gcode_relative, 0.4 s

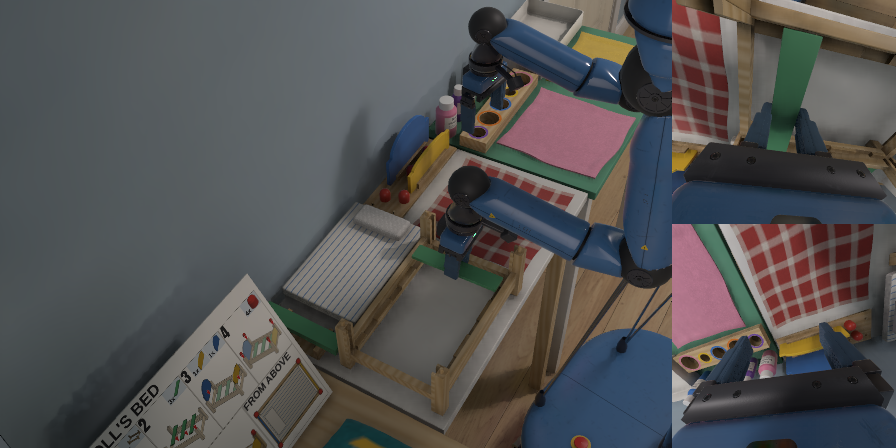R 531 -19 187, 0 0 -100, 0 100 0, 94. L 362 291 91, 8 2 -100, -19 98 0, 35. Base. Camera -254 1136 1312, 52 -46 -72, -72 -68 -9

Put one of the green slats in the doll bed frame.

T2 G91 G1 X-1.0 Y0.7 Z-25.2 A0.0 B0.0 C0.0 S0.0
